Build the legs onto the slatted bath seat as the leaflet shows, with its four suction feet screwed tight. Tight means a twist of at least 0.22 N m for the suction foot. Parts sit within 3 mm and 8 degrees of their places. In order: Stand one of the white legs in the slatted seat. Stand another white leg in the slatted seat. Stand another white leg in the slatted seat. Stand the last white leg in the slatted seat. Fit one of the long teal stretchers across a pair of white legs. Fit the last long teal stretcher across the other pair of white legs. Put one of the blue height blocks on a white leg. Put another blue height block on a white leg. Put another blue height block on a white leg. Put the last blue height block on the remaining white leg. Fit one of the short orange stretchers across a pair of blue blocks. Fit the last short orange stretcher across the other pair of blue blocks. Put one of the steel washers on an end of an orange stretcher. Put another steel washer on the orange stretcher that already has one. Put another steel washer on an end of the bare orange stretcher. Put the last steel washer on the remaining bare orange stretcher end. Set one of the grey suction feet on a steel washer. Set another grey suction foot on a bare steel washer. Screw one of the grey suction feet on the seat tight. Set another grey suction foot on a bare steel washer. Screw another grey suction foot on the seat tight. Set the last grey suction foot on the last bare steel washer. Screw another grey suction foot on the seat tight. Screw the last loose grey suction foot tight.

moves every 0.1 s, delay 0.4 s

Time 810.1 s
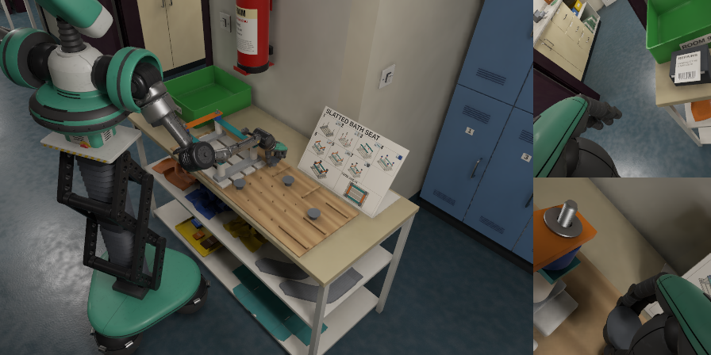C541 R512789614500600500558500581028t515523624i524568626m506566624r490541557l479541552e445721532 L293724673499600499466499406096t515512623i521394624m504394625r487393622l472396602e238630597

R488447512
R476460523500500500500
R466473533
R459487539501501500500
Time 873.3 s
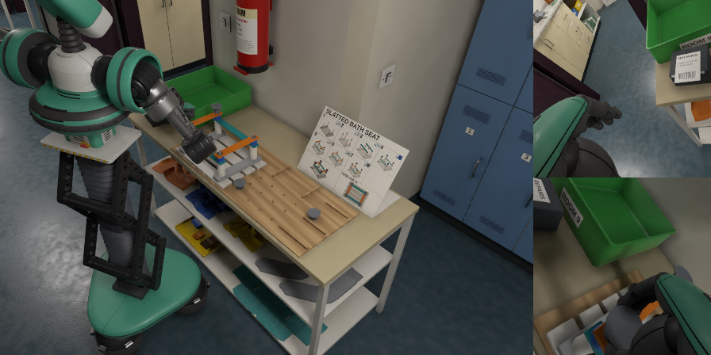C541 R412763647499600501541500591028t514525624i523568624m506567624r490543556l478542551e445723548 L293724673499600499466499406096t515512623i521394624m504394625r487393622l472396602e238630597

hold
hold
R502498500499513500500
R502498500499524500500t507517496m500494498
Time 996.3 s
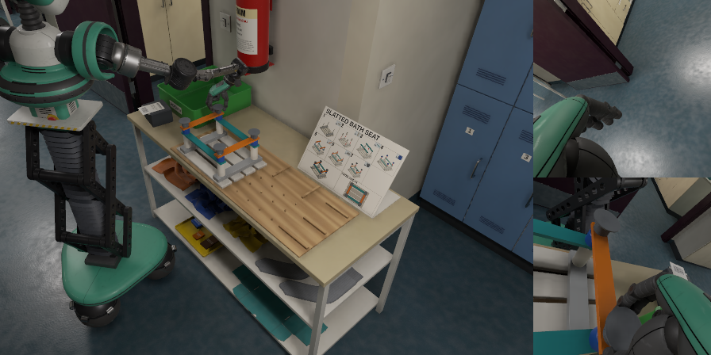C541 R448763678500600500401500484034t515521625i524570626m507569625r490540566l479539559e421694625 L225724700499600499486499401096t515512623i521394624m504394625r487393622l472396602e186630614

R498500500500545499500r500500497l500500497
R499498499501555499500i499492499
R499498500501556500500r500500497l500500498e510499433
R499498501501556500500l500501498
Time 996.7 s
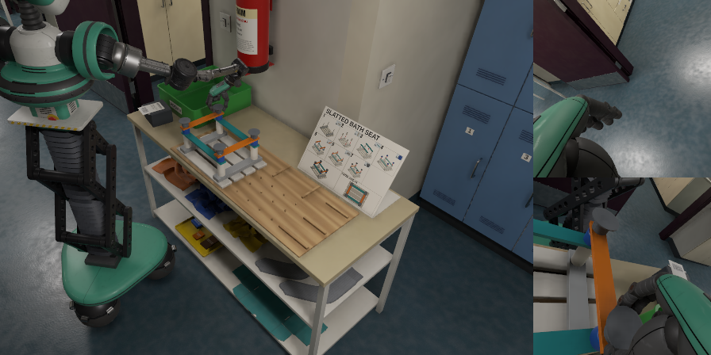C541 R449764678500600500400500497028t515525623i523569624m506568623r490540563l479539556e422695621 L225724700499600499486499401096t515512623i521394624m504394625r487393622l472396602e186630614

R499498501500556500500t503516496r499500497l500501498
R500498501500553499500
R500499501500549499500
R500499501501547499500i499491498r500501499l500501499e495496470
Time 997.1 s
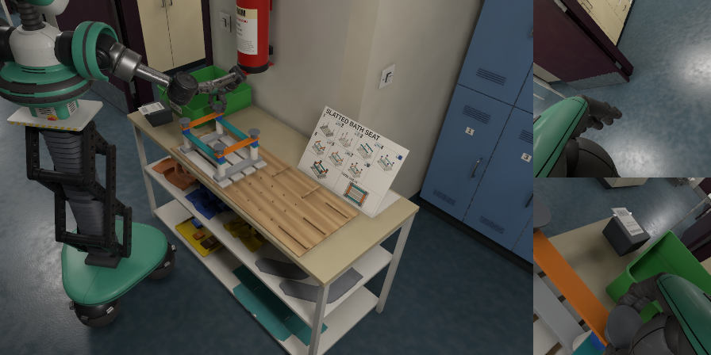C541 R448763677500600500426500567028t514525623i524569625m506568624r491540559l479540553e426696596 L225724699499600499486499401096t515512623i521394624m504394625r487393622l472396602e186630614

R499499501501546500500e484517476
R499500501500547501500e476531483
R500500501499549500500r500501499l500501499
R501499501499552499500
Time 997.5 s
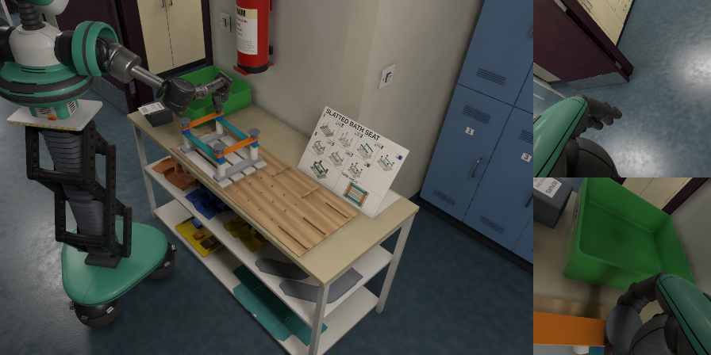C541 R448763678500600500488501599029t516525623i524569625m507568624r490540558l478540552e425692579 L225724700499600499486499401096t515512623i521394624m504394625r487393622l472396602e186630614

R501499501499555499500
R502499501500557500500r500502499
R502499500499558500500
R502499500499559500500
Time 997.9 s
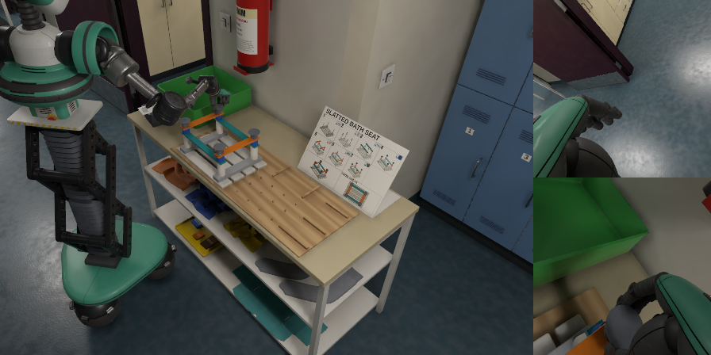C541 R447763678499600500545500589028t516525623i524569625m507568624r490541557l478542551e418701574 L225724700499600499486499401096t515512623i521394624m504394625r487393622l472396602e186629614

R502499499499559500500
R502498499499558500500t500515497i498493499
R501498499498542500500t500507499i499497500m500498500
R500498498498520500500t500501500i500501500m500501500
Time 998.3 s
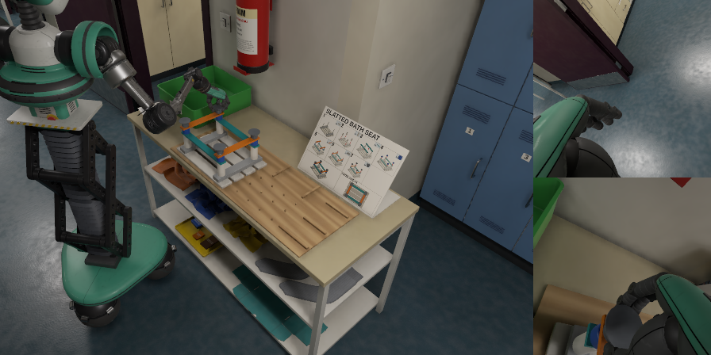C541 R448763678500600502595500530028t517525623i524569625m507568624r490543556l478542551e405717583 L225724700499600499486499401096t515512623i521394624m504394625r487393622l472396602e186630614

Rt500499500m500501500
Rt500499500i500501500m500502500
R500499499500500501500t499499500i500502500m500503500
Rt499498500i500504500m500504500
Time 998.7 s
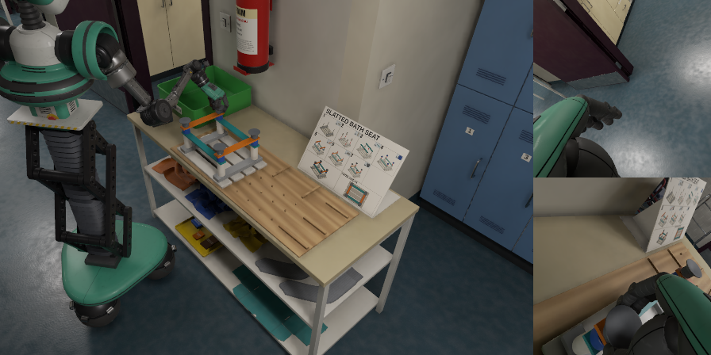C541 R449763678501600501593500463031t516523624i524570625m507568624r490543556l478542551e396725606 L225724700499600499486499401096t515512623i521394624m504394625r487393622l472396602e186630614

Rt498496500i500506500m500506501r500498504l500498504
Rt498495500m500506501l500499503
Rt498496500r500498507l501498506
R500500499500499500500t499499500r500499504
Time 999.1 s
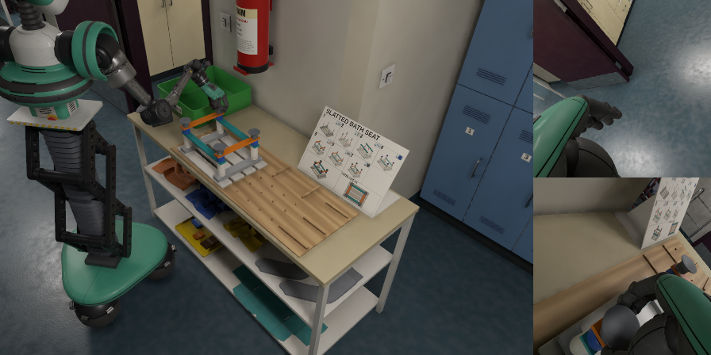C541 R449763678501600501592500462037t517520624i524572625m507571624r490543556l478542551e396725606 L225724700499600499486499401096t515512623i521394624m504394625r487393622l472396602e186630614

R500500500500485500500r500500504l500500503
R500500500500465500500i499501500r500500502l500500502e515494463
R500500500500451500500r500500502l500500502
R500500499500447501500r500500502
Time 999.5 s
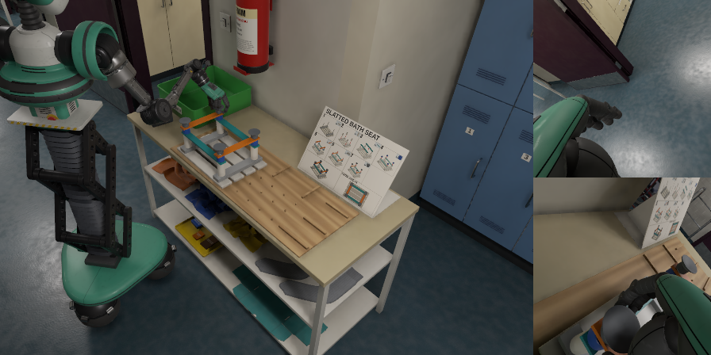C541 R449763678500600501593500462047t515515624i524577625m507577625r490541562l479539556e397725606 L225724700499600499486499401096t515512623i521394624m504394625r487393622l472396602e186630614

R500500500500447501500
R500500500501447500500r500499501e525470459
R499500500501447500500
R499499500501447501500
